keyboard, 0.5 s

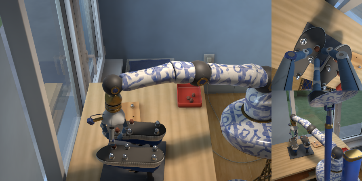R -145 1071 1119, -8 100 -3, 10 4 99, 30, tips 0 -23 147, 20 11 146, -20 12 147. Base. Camera 1278, -3 60 80, 100 6 0

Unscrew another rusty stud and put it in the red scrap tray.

> a3 f32 e1 x12 thumb 0 9 0 index -7 -4 0 middle 7 -4 0
